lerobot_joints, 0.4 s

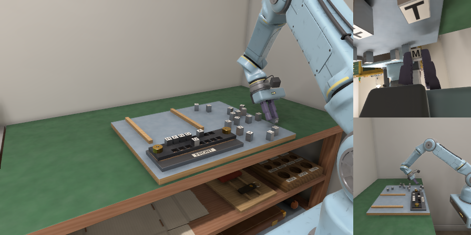R joints 24 48 -4 87 -38 95 -45, 473 -247 62, -58 6 -81, -11 -99 0, 15. Torso joints 525. Camera -37 391 363, 81 -46 -37, -50 -87 0
{"j1.pos": 23.6, "j2.pos": 48.2, "j3.pos": -4.1, "j4.pos": 86.6, "j5.pos": -38.0, "j6.pos": 94.8, "j7.pos": -45.1, "grip.pos": 21, "t1.pos": 525.1}

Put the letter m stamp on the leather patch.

{"j1.pos": 25.8, "j2.pos": 42.8, "j3.pos": -1.6, "j4.pos": 90.8, "j5.pos": -35.5, "j6.pos": 87.7, "j7.pos": -42.2, "grip.pos": 12, "t1.pos": 524.3}
